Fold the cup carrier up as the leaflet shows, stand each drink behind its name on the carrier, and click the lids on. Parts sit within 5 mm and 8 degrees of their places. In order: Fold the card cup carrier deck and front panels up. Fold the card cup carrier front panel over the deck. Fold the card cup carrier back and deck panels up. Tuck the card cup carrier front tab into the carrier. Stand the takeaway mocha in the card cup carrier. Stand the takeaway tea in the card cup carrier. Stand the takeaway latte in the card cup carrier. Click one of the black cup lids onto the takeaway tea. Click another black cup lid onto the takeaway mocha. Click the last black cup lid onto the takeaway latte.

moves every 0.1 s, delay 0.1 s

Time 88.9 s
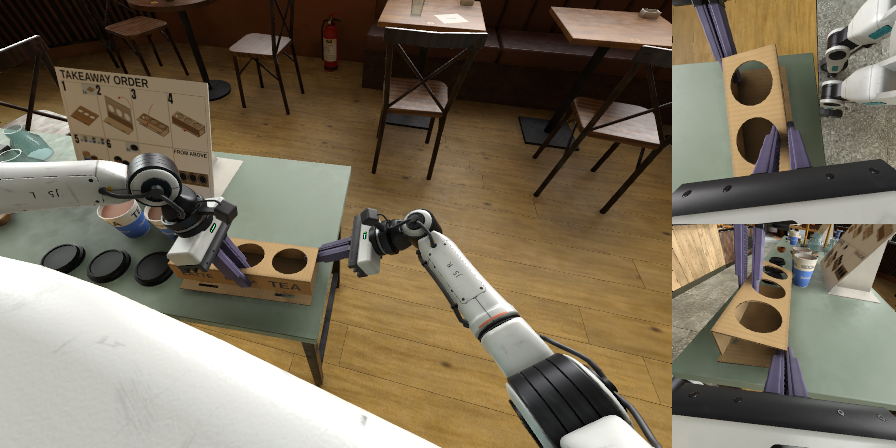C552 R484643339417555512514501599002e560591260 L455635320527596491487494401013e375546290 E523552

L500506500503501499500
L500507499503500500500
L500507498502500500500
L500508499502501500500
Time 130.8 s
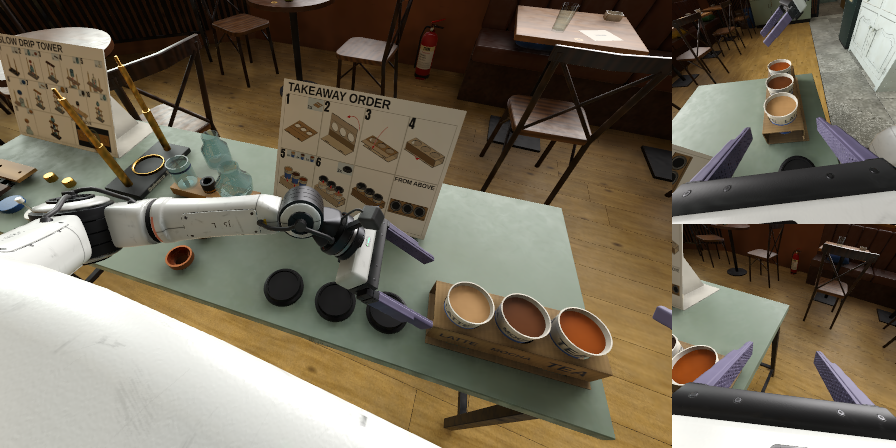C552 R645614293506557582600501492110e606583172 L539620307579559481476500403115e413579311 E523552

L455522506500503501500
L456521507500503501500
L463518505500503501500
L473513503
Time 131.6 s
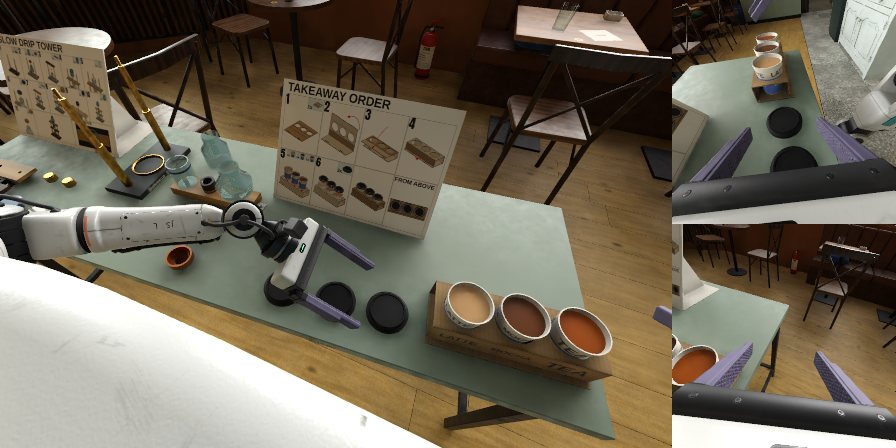C552 R645614293506558582600501492110e606583172 L514632310577560477471500404115e394572301 E523552

L501501499
L508506497
L516512496
L520515495
L521516494
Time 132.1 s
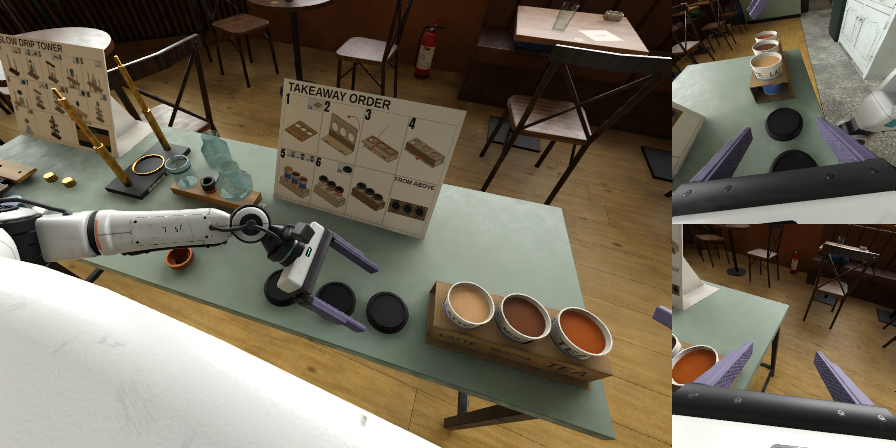C552 R645614293506558582600500492110e606583172 L517635309577560476471500404115e397575302 E523552

L520515494e518511506
L517513495
L513510496
L509508497
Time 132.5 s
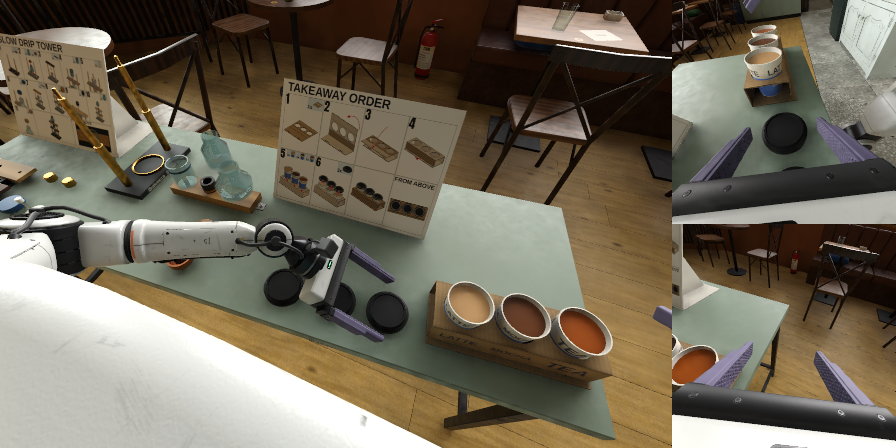C552 R645614293506558581600501492110e606583172 L526641306577560476471500404115e404580304 E523552

L505504498
hold
hold
L500500500500500500461
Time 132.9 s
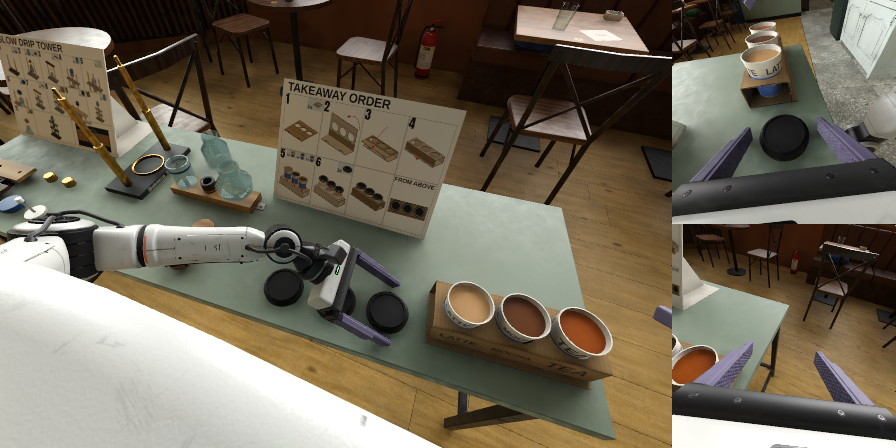C552 R645613293506558582600500492110e606583172 L529643306577560477471500404115e407582304 E523552

hold
hold
hold
hold
hold
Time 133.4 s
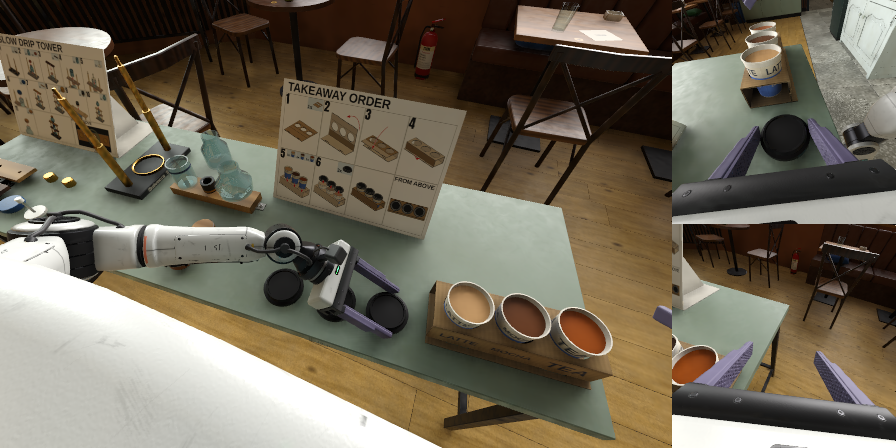C552 R645614293506558582600500492110e606583172 L529643306577560477471500404085e407582304 E523552

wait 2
L500486500
L502472500
L509462498
L517457496500499500500
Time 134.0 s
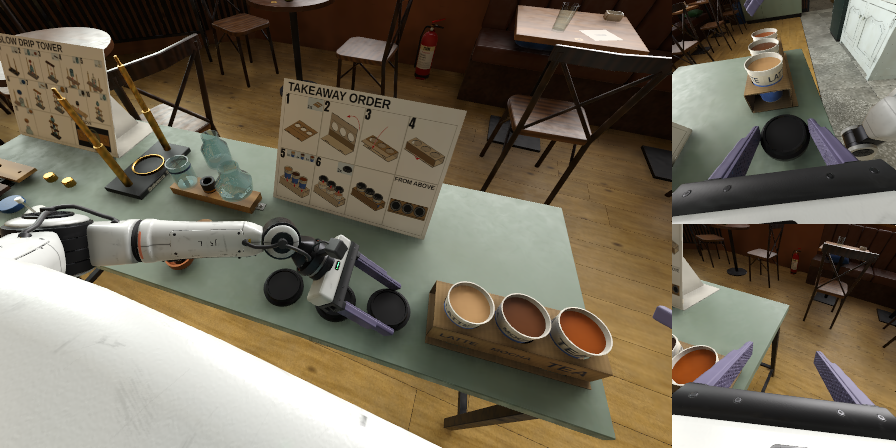C552 R645613293506558582600500492110e606583172 L529637306577560477471500404085e406580306 E523552

L521455496500498500500
L522456496
L525457498500499500500
L527458500500498500500
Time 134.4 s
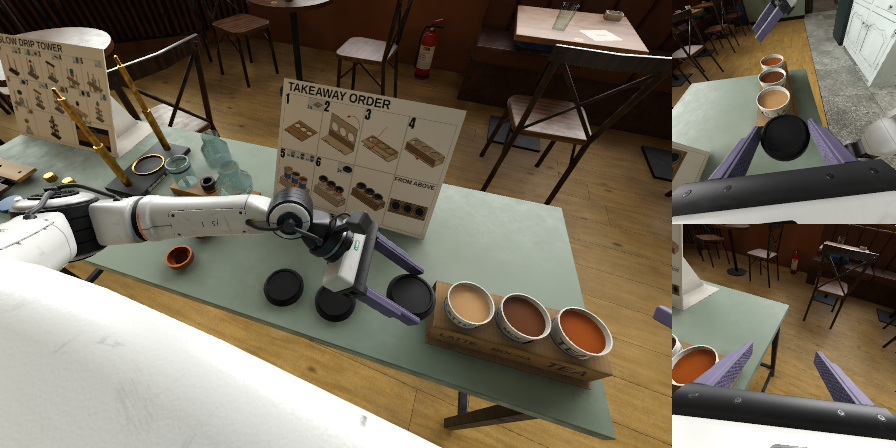C552 R645614293506558582600500492110e606583172 L537618304577560478473500404085e411576311 E523552

L529460498499498500500
L532464495500497499500
L537474490500497499500
L541483485500496499500
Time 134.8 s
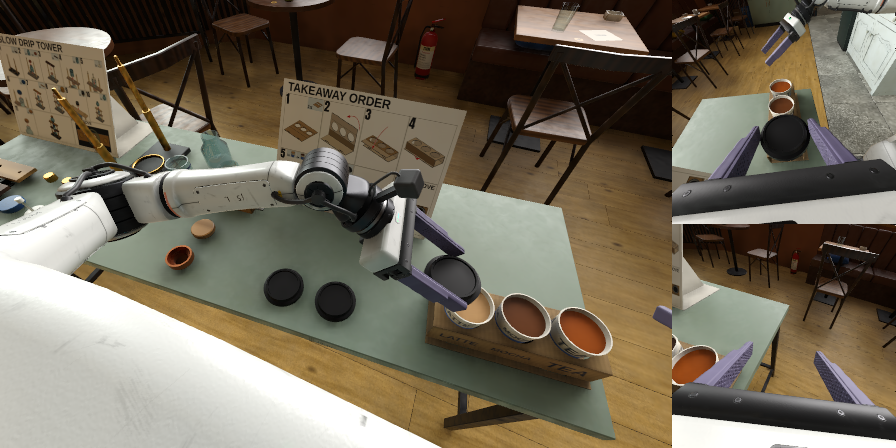C552 R645614293506558581600500492110e606583172 L550601303577560481476500403085e424574318 E523552

L545492486500496500500
L547498489500496500500
L548501490500496500500e549502496
L548502490501495499500e548501493
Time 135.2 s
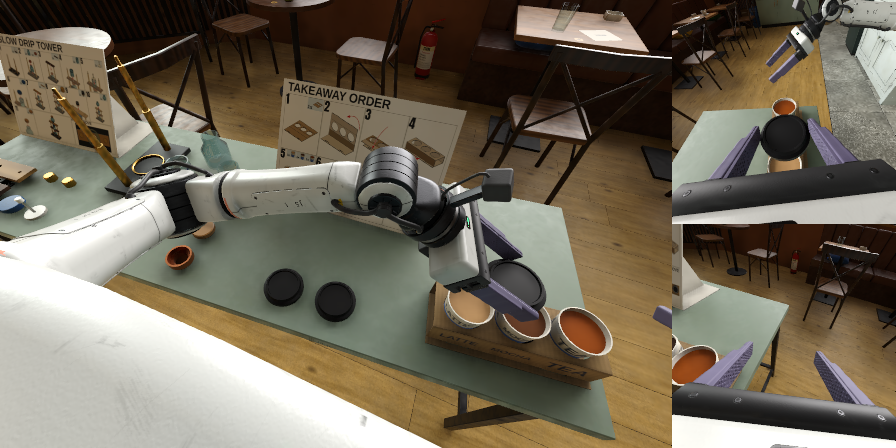C552 R645614293506558581600500492110e606583172 L570596297578560485482499402085e445576319 E523552

L548505491501495499500
L547511491500496500500
L545516492500496500500
L542519492500496499500
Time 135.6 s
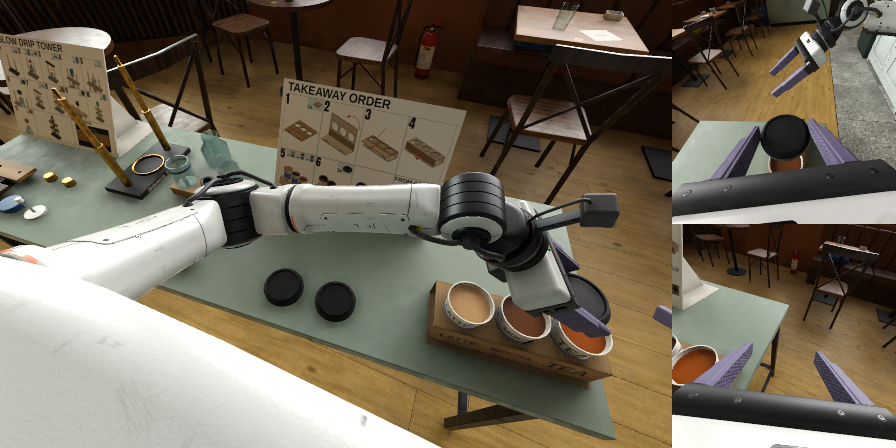C552 R645614293506558581600500492110e606583172 L591599293579560490488500401085e466576315 E523552

L534517493500497499500
L524514495501498500500
L512508498
L503503500500499499500
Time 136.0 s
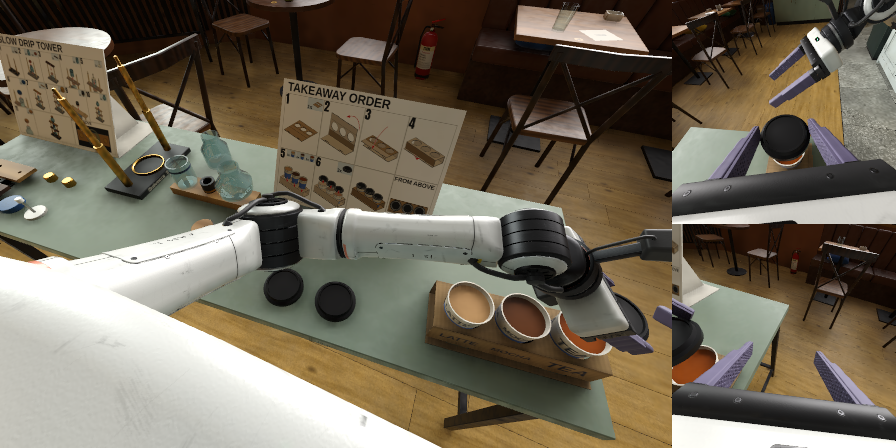C552 R645614293506558581600500492110e606583172 L606605289579560494492500400085e480577307 E523552

hold
hold
L499512501
L499524502
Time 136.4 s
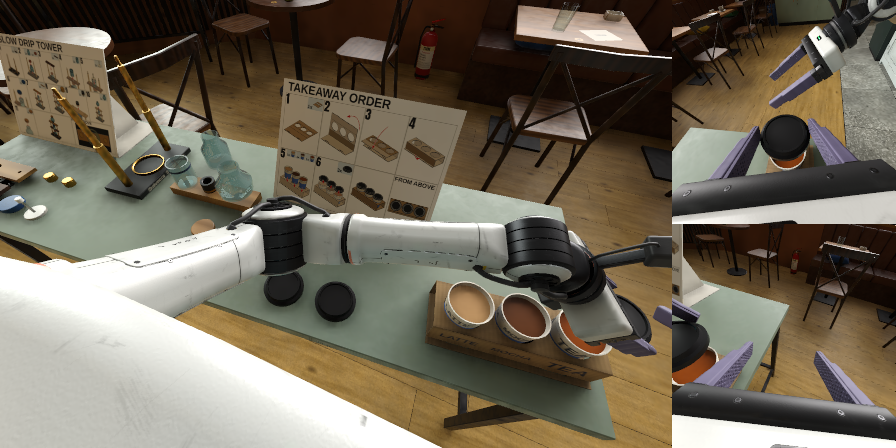C552 R645613293506558582600500492110e606583172 L607606289580560495493500400085e480578306 E523552

L499527502
L499524501
L499519500
L499515500
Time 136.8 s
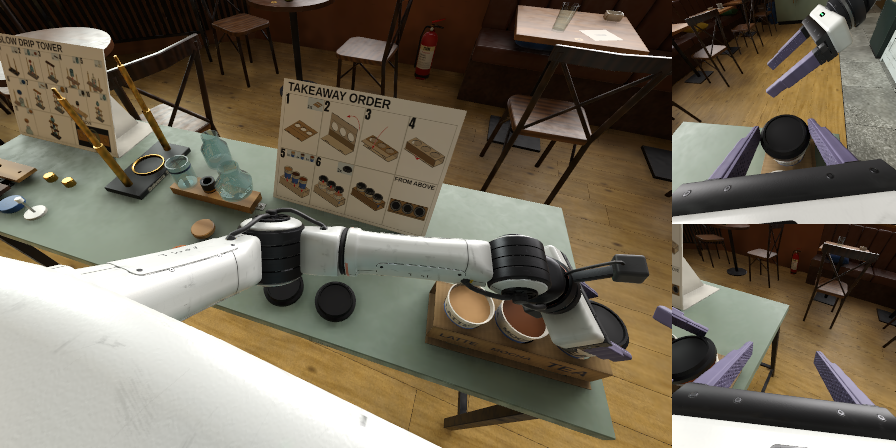C552 R645613293506558582600501492110e606583172 L607617290580560494493500400085e479582304 E523552

L499512500
L500509500
L500509501500500501500
L500512501
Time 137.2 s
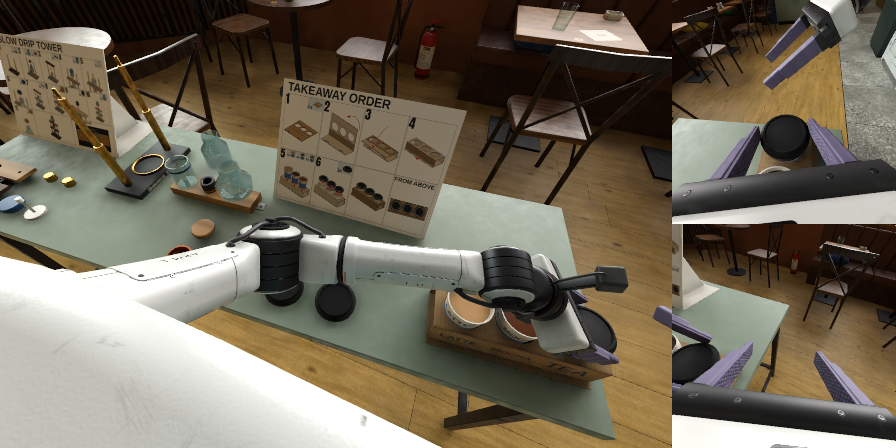C552 R645613293506558582600500492110e606583172 L607621290580559495493500400085e478584303 E523552

L499513501
hold
hold
L499505500499500503515
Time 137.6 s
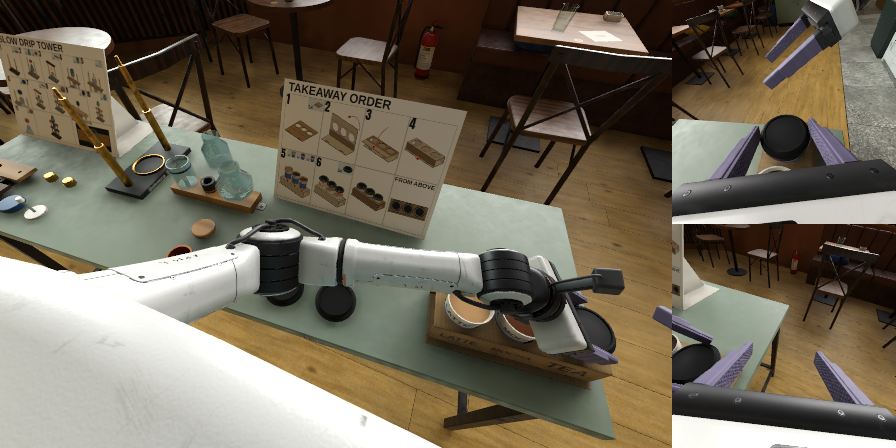C552 R645613293506557582600500492110e606583172 L607622290581558495493501400085e478584303 E523552

L499500500
L500498500
hold
hold
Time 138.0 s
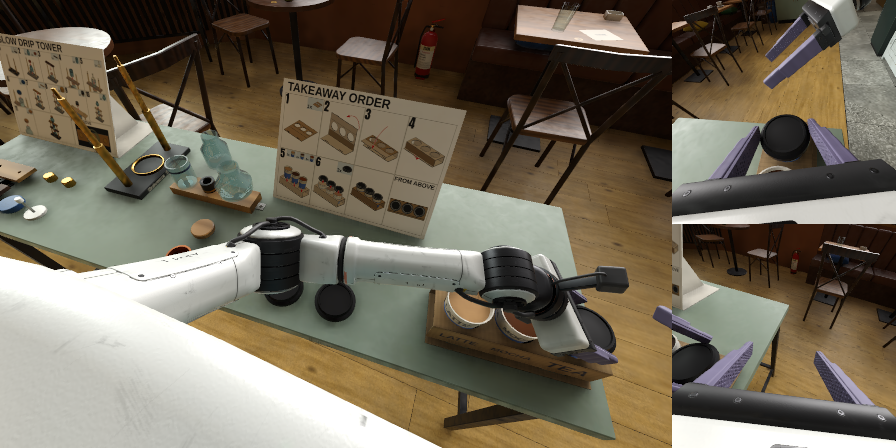C552 R645614293506558582600501492110e606583172 L607621290580560495493500400085e478584303 E523552

L498498500
L489489501
L479480502500500500516
L469475503
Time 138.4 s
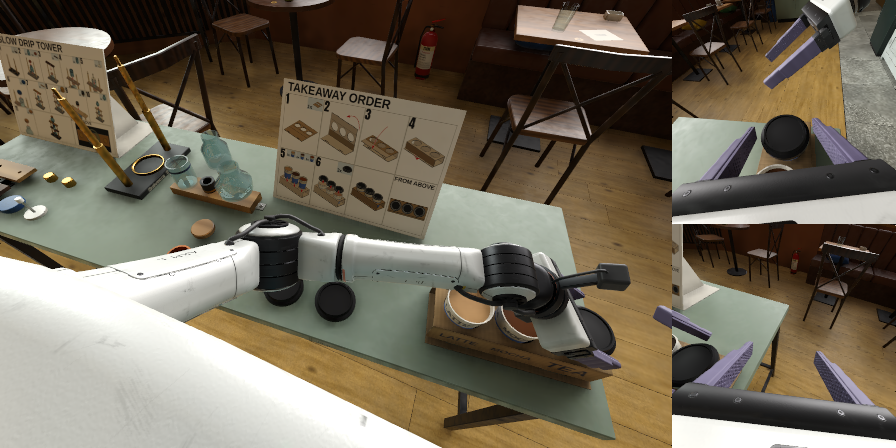C552 R645614293506558582600501492110e606583172 L605619290580560494493500400100e476583304 E523552

L461476505500501500500
L454488507
L451502509500502501500e452499515
L450509511500503501500
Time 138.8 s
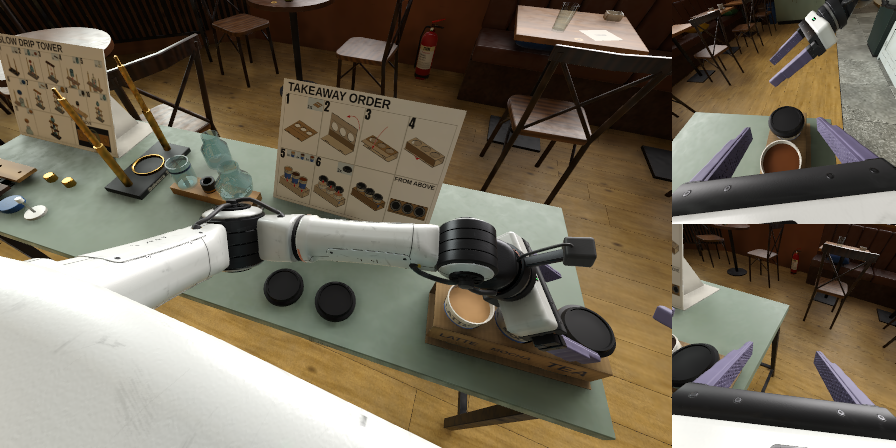C552 R645613293506557582600501492110e606583172 L588610292580560494493500400116e462583311 E523552

L450511512500503501500
L450512511
L450512511499502501500
L450512511500503501500
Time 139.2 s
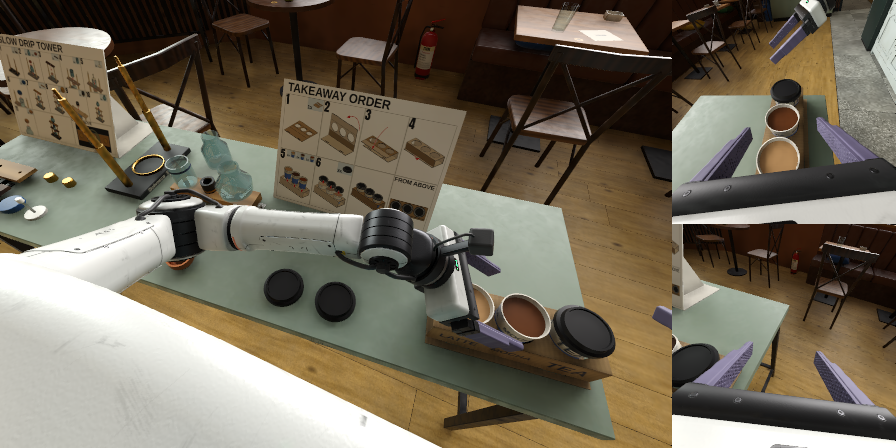C552 R645614293506558582600501492110e606583172 L566615297579561492490501401116e439583315 E523552

L451512513500503500500e449483499
L453515515500503500500
L454516518500503501500
L453516517
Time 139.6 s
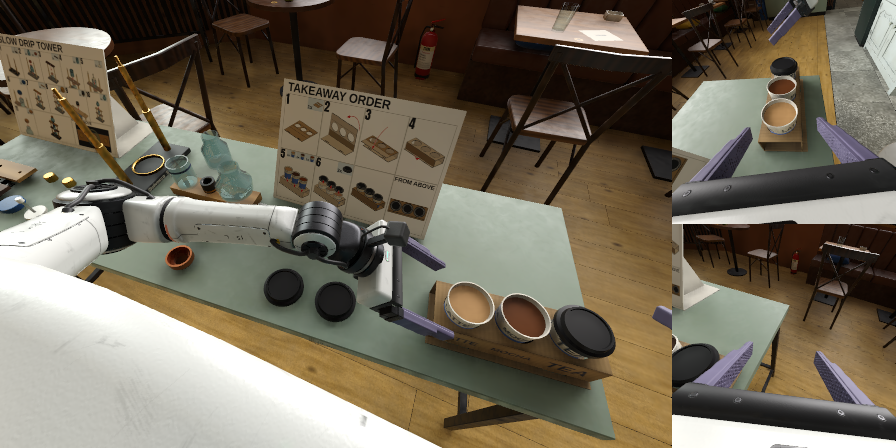C552 R645614293506557582600501492110e606583172 L545620303578561489486501401116e417576314 E523552

L452514516500502501500
L451512513500503501500
L451510511
L449509507500502501500
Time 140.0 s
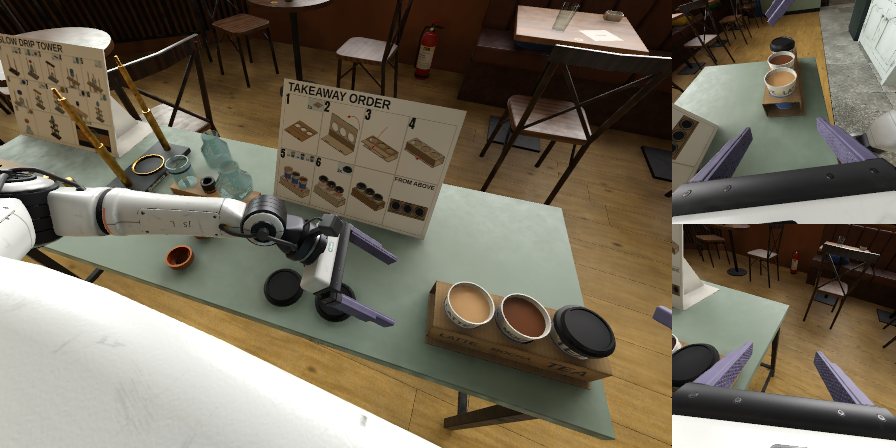C552 R645614293506557582600501492110e606583172 L523626310577562486482500402116e399567309 E523552

L449507505500503501500
L449507505500503501500
L451507505
L460506505500502500500
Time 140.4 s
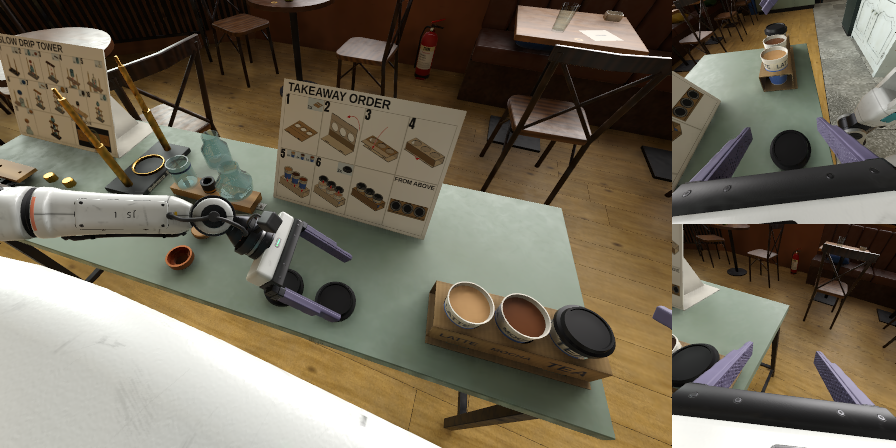C552 R645614293506557582600501492110e606583172 L501630313576563484479500402116e384558299 E523552

L471506505500502500500
L485504503
hold
L500500500
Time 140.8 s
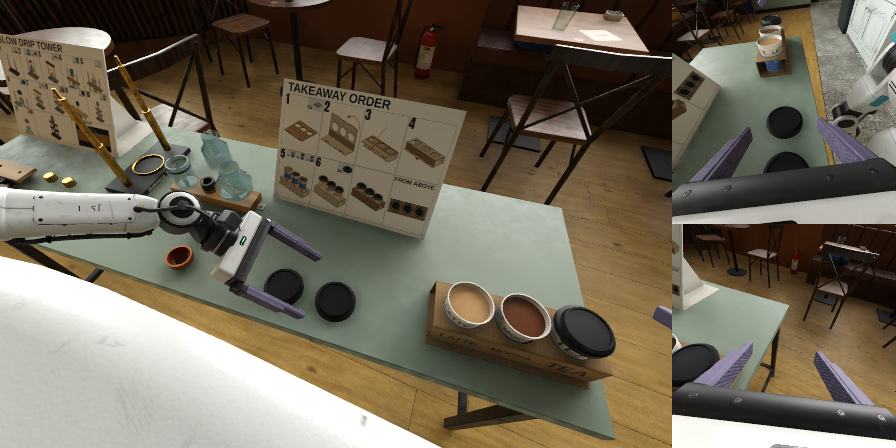C552 R645614293506558582600501492110e606583172 L487632315576563483477500403116e379553294 E523552

hold
L501501500
L508506498
L516512496
L520516495
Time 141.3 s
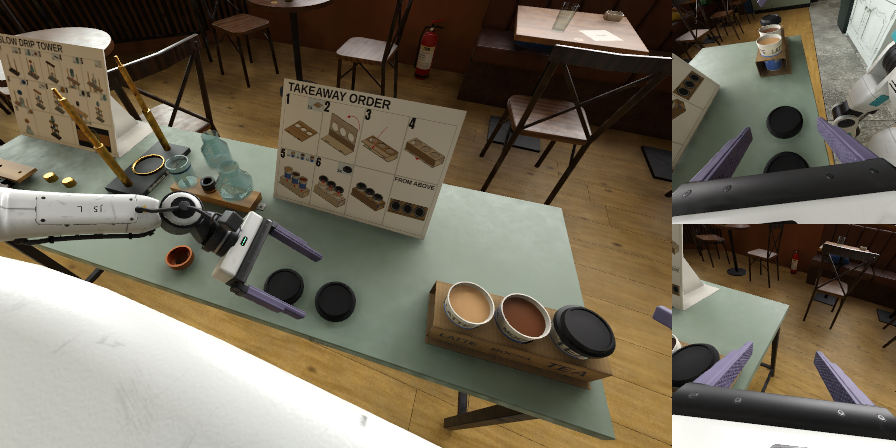C552 R645614293506558582600500492110e606583172 L489633315576563482477500403116e380555295 E523552

L521517495
L520516495
L517514496
L513511498
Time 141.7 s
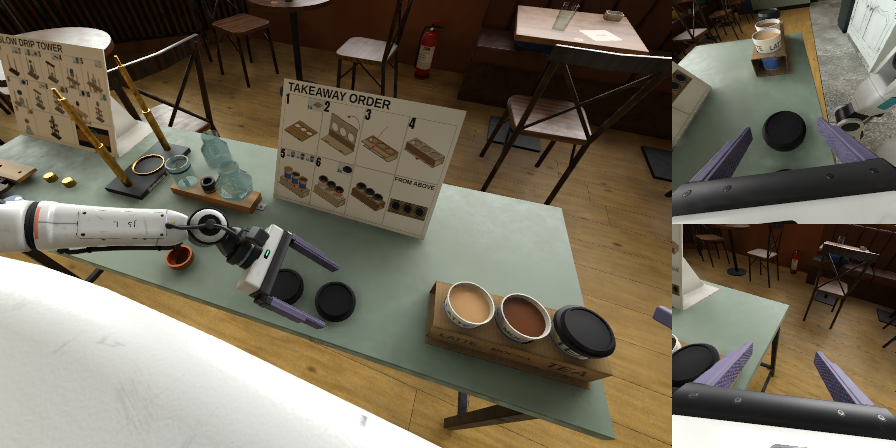C552 R645614293506558581600500492110e606583172 L498640313576563482477500403116e385563299 E523552

L510507498
L505504499
hold
L500500500
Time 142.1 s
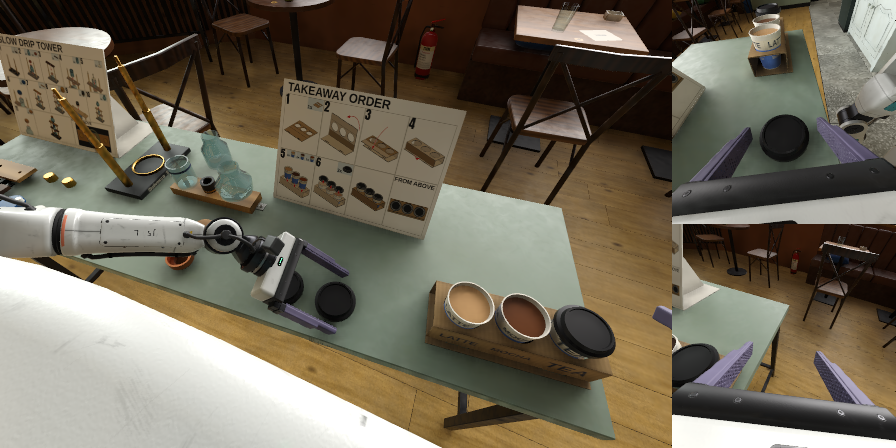C552 R645614293506558582600500492110e606583172 L502644312576563482477500403116e389566300 E523552

L500500499500500500460
L500500500500500500460
L500500500500500500460
L500500500500500500469
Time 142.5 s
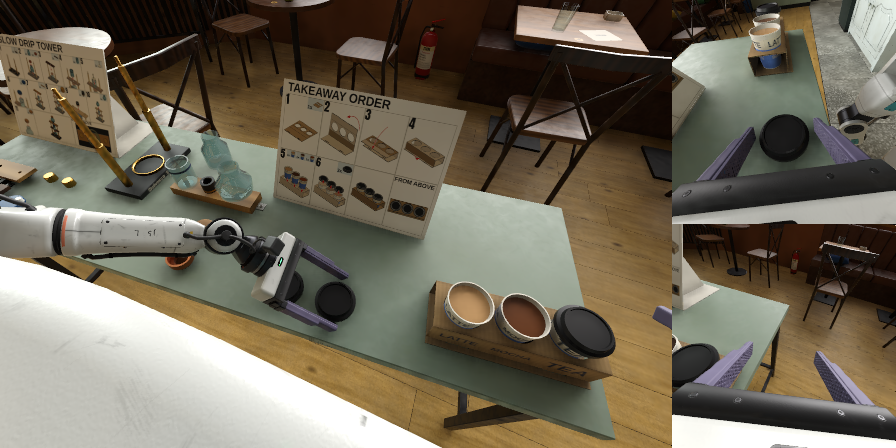C552 R645614293506558582600500492110e606583172 L502644312576563482477500403093e389566300 E523552

hold
hold
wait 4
L501485500e498490504
L504470500
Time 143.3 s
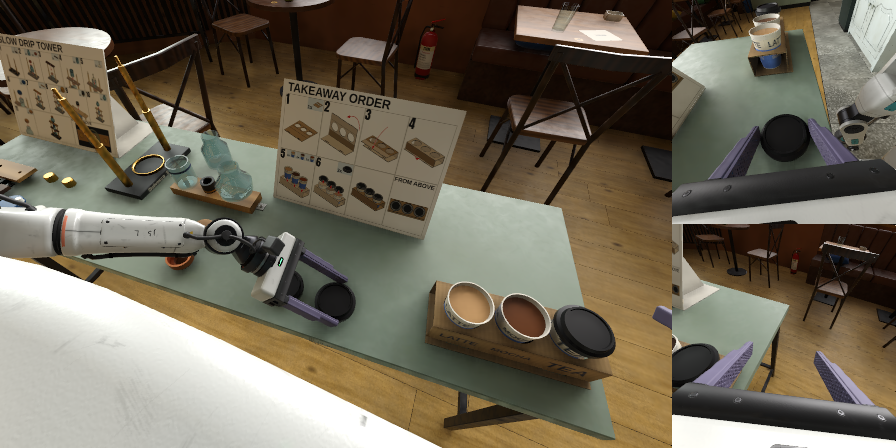C552 R645614293506558582600501492110e606583172 L502643312576563482477500403085e389566300 E523552

L514463501
L526461502
L534462506
L537465508
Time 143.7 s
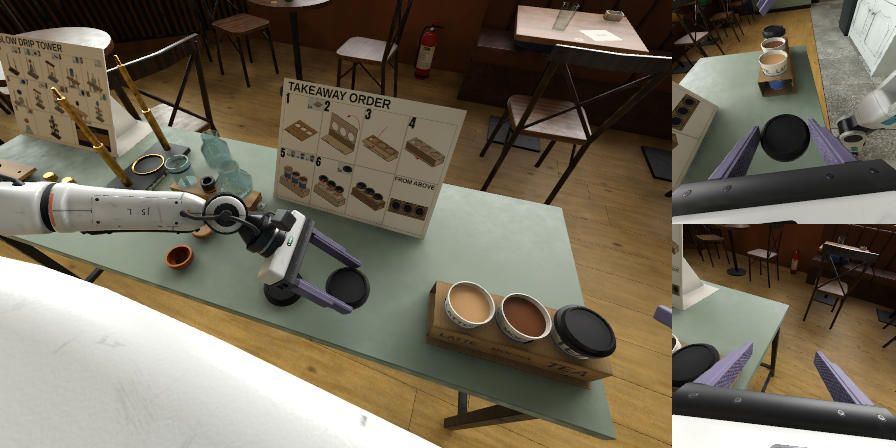C552 R645613293506558582600500492110e606583172 L510626313575563482477500403085e389561304 E523552

L539466506
L540468502
L543475494
L545482486
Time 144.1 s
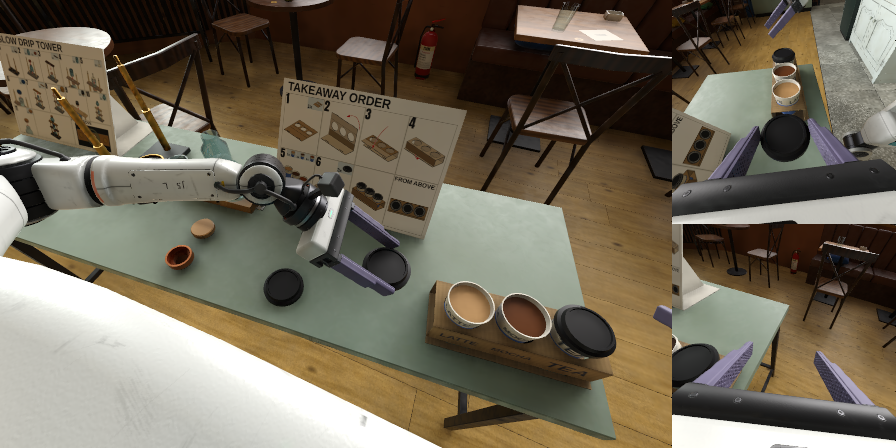C552 R645613293506558581600500492110e606583172 L528612314575563482477500403085e401561313 E523552

L545488479e541505518
L544491475500499499500
L546494477
L547496481500499500500
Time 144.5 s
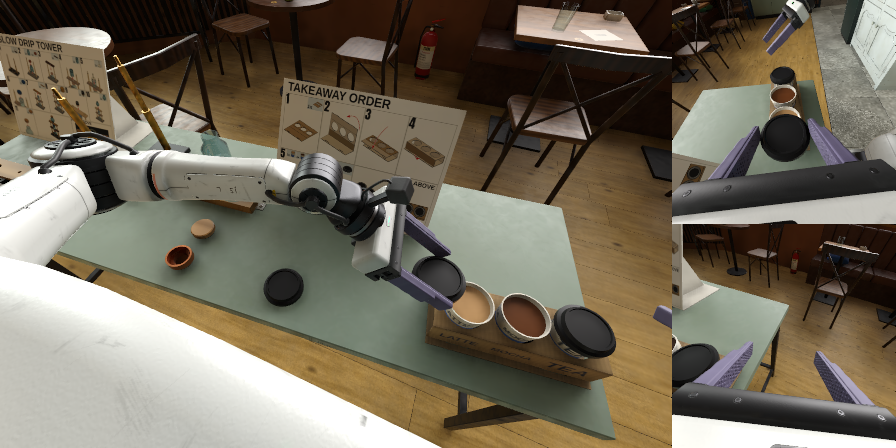C552 R645613293506558581600500492110e606583172 L548607305576563483478500403085e419564321 E523552

L549498486
L550499489500499500500
L550499490e551502499
L549500491500499499500
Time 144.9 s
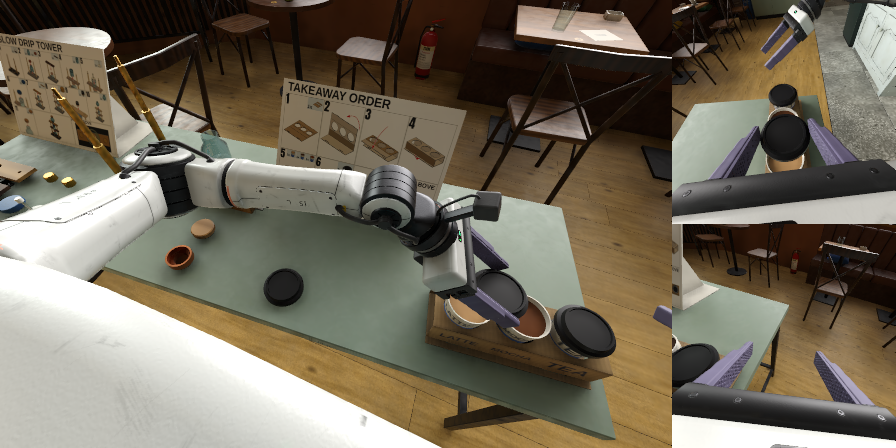C552 R645613293506558581600500492110e606583172 L570606298575564483478500402085e442569323 E523552

L541500493
L529500495
L515500498
hold
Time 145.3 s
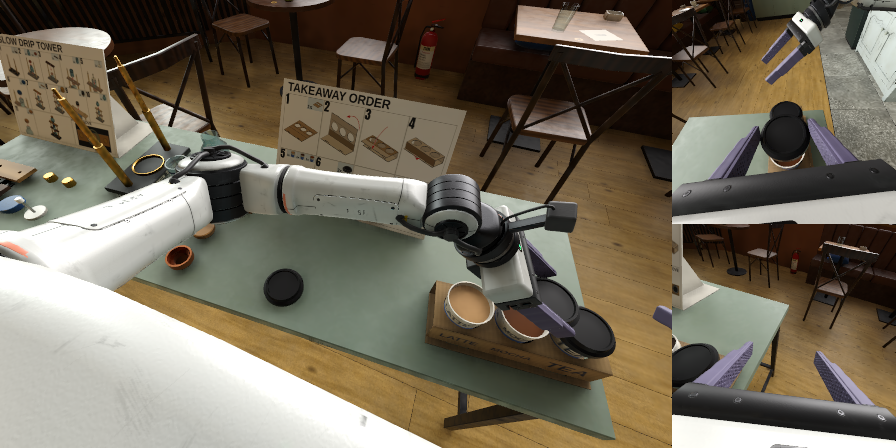C552 R645614293506558581600500492110e606583172 L586606295576563483479500402085e460569321 E523552

hold
hold
L499512501
L497523502
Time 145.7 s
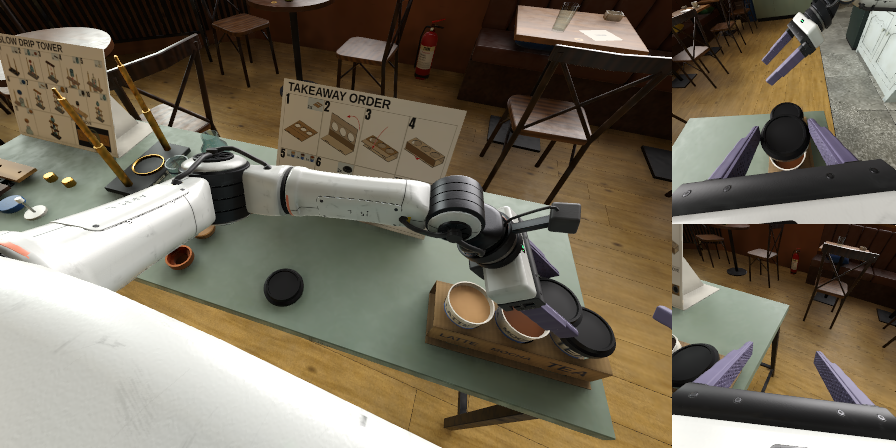C552 R645614293506558582600500492110e606583172 L586607295576563484479500402085e461569321 E523552

L497526502
L498523501
L499519501
L499515500
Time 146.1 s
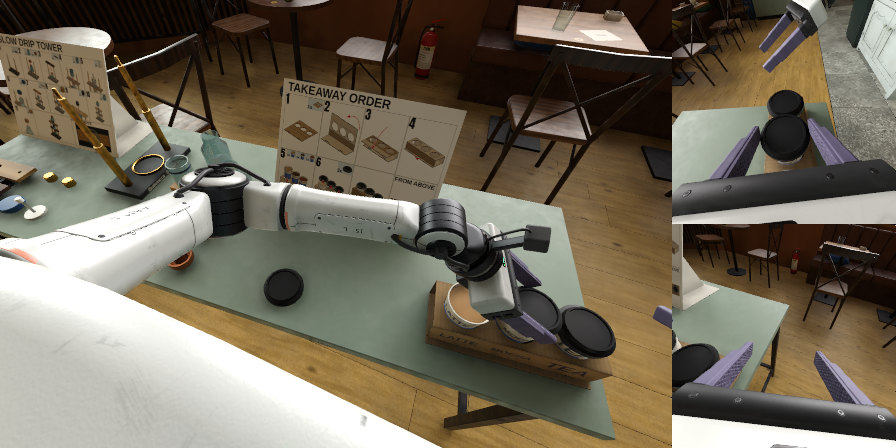C552 R645614293506558582600501492110e606583172 L585618296576563483479500402085e459574318 E523552

L499512500
L500510500
L500509500
L499512500
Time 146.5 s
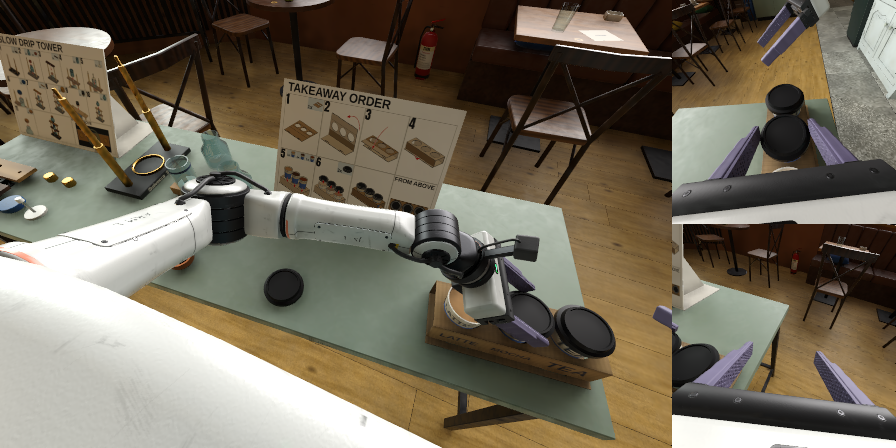C552 R645613293506558582600500492110e606583172 L585621296577562484479500402085e459576317 E523552

hold
L499511500500500503500
hold
hold
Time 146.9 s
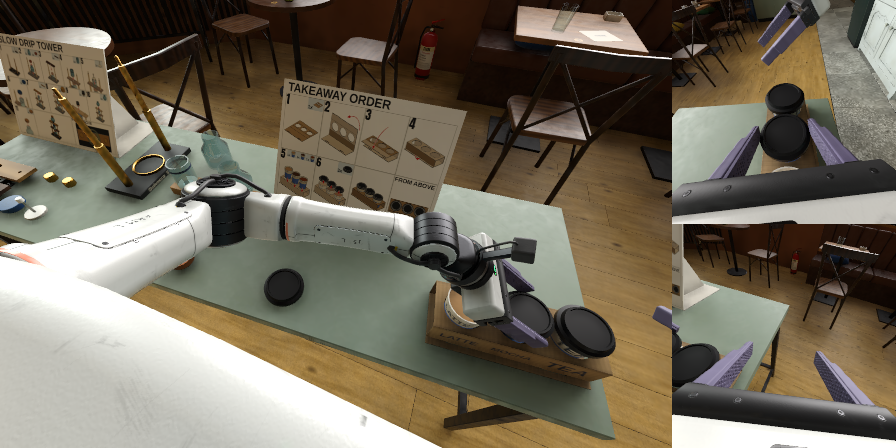C552 R645613293506558582600500492110e606583172 L585622296577562484479500402085e459577317 E523552

L499503500500500502515
L499498500
L499496500
hold
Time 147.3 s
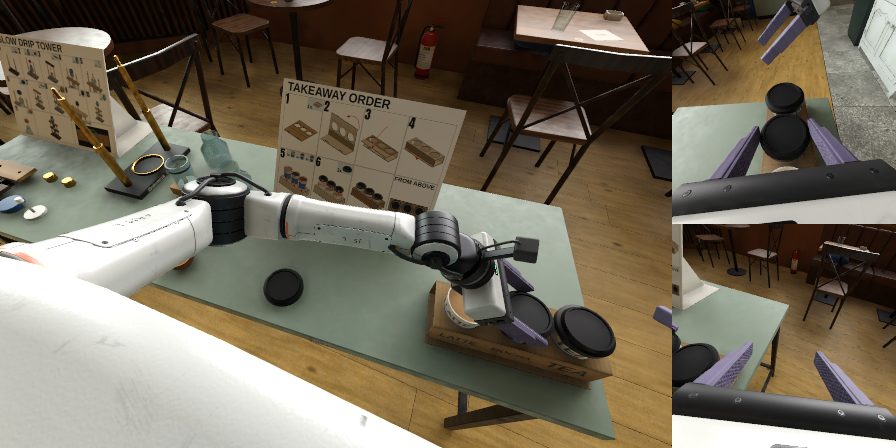C552 R645614293506558582600501492110e606583172 L585622296576563484479500402086e459576317 E523552

hold
L499498501
L491490502
L481480504500500500516e482488511
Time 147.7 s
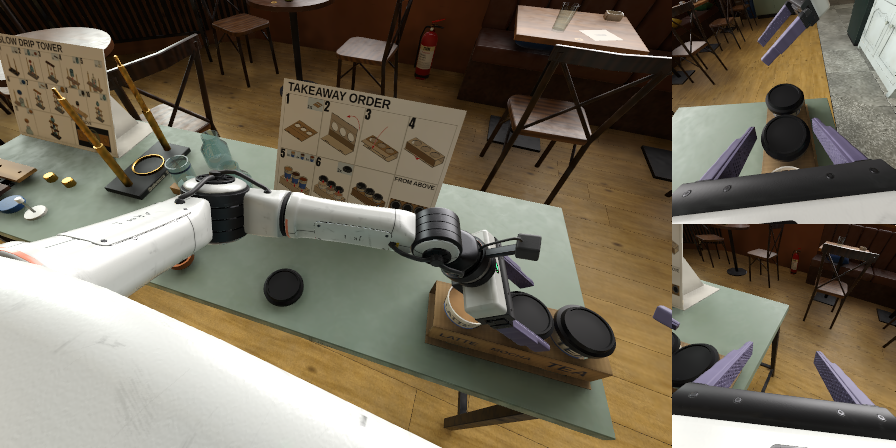C552 R645614293506558582600501492110e606583172 L584620296576563484479500402100e459576317 E523552

L470474507
L463474508
L457486508
L453500509
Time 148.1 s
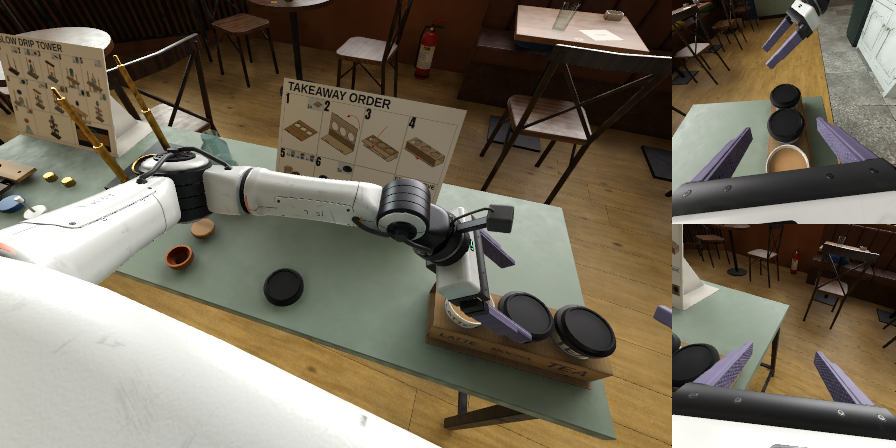C552 R645613293506557582600501492110e606583172 L570610299576563484480500402116e447570322 E523552

L451508509499499500500
L451511510
L453513513e452491491
L455515516500499501500e456488490
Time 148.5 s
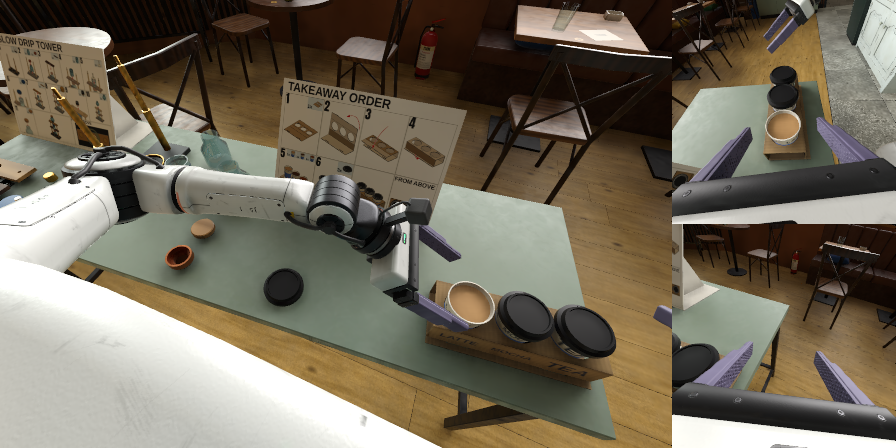C552 R645613293506557582600501492110e606583172 L549613304576563485481500402116e425569321 E523552

L456516518
L455516519
L454515518500499500500
L454514515
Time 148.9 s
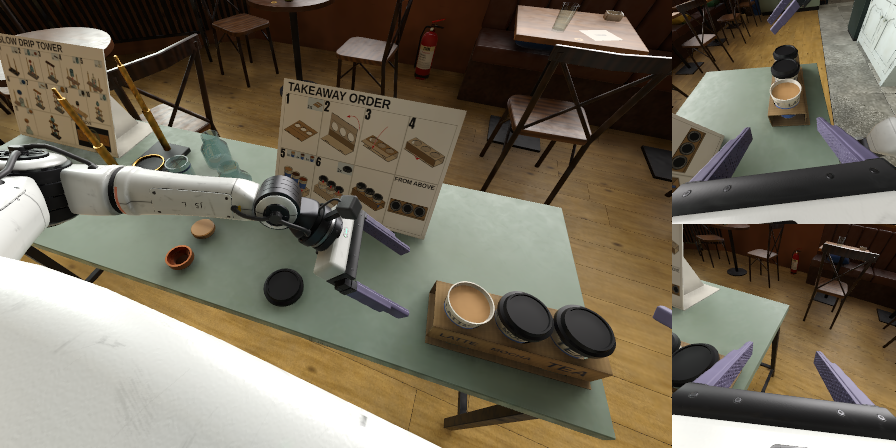C552 R645613293506557582600501492110e606583172 L529620312576563486482500402116e406564315 E523552

L453512512
L451511510500499500500
L450509507
L451507504
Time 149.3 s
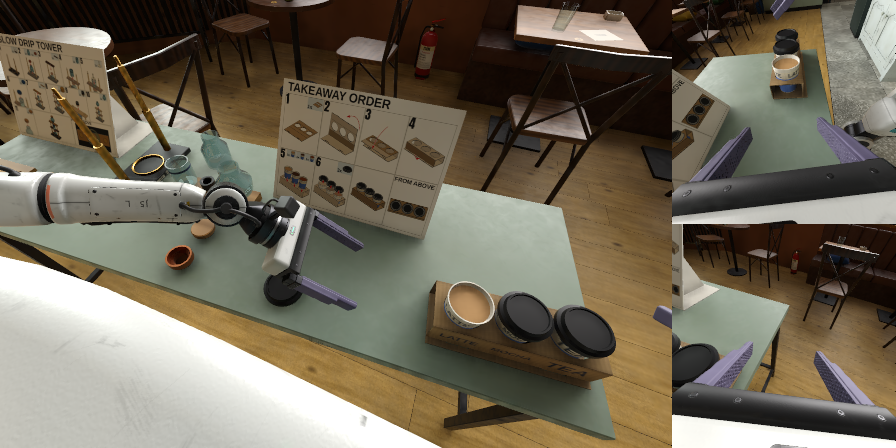C552 R645613293506557582600501492110e606583172 L507625317577563488484500401116e390558305 E523552

L450505502500499500500
L450504500
L450505501
L451507504500500501500
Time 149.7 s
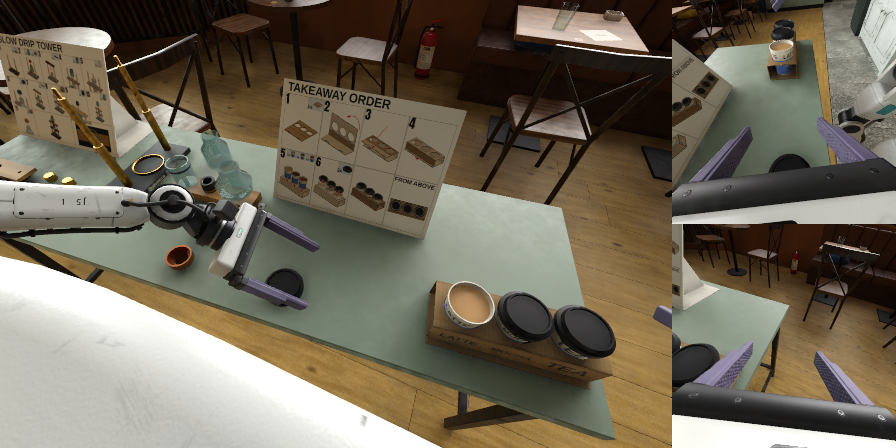C552 R645613293506557582600501492110e606583172 L485627318577563489486500401116e378549294 E523552

L452509507
L454509508500499500500
L461508507
L471506506
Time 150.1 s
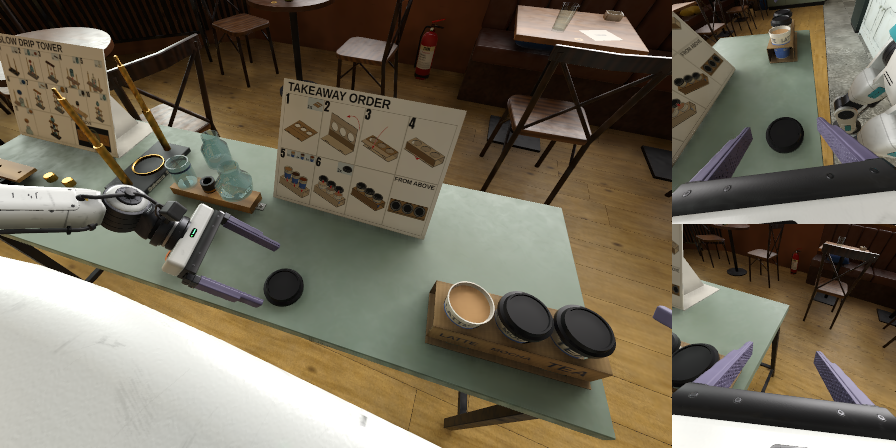C552 R645613293506558582600501492110e606583172 L464630321577563490487500401116e373541287 E523552

L485503503
hold
L500501500
hold
L502501500
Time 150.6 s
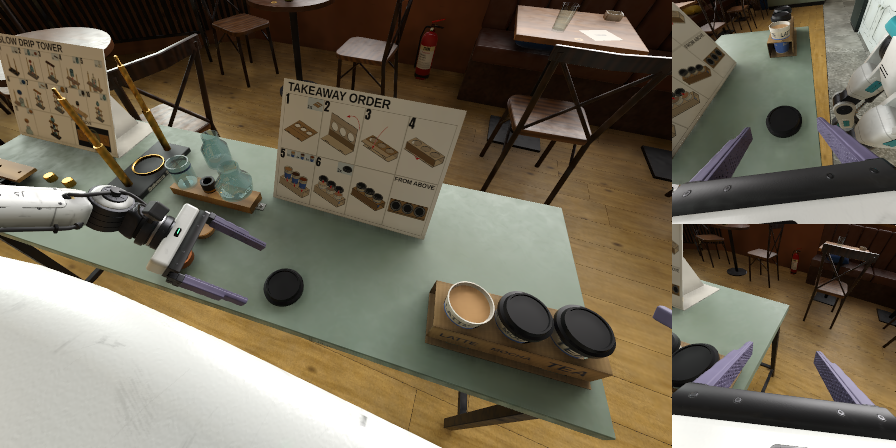C552 R645613293506558582600501492110e606583172 L459632322577563490487500401116e372539285 E523552

L509506499
L516512498
L521516497
L522517498
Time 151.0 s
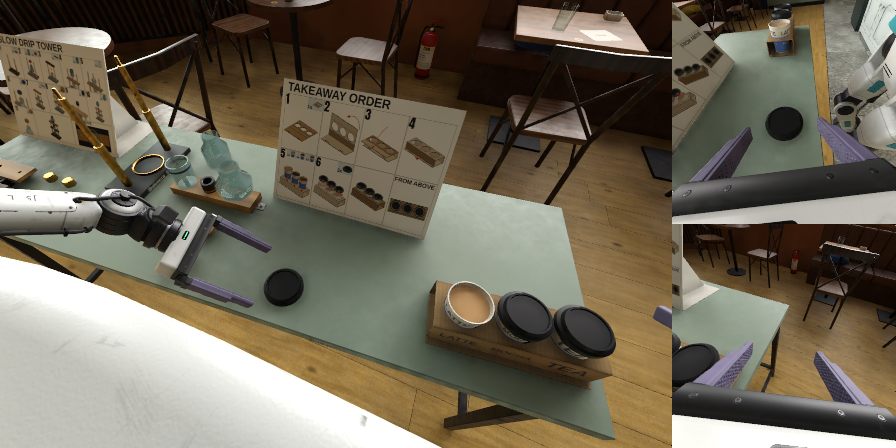C552 R645613293506558582600501492110e606583172 L462634322577563489487500401116e373542287 E523552

L521516498
L518514498
L513511498
L509508498
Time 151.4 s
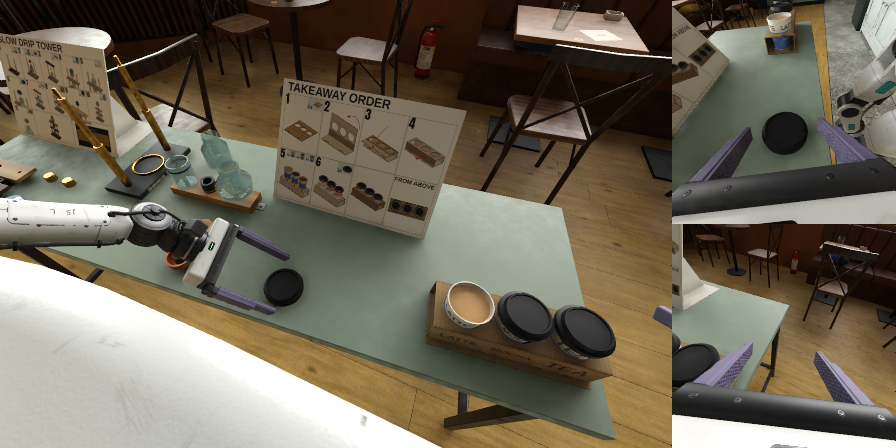C552 R645613293506558582600500492110e606583172 L472641321577563489487500401116e376550291 E523552

L505505499
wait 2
L501500500500500500460
L501500500500500500460
L500500500500500500460
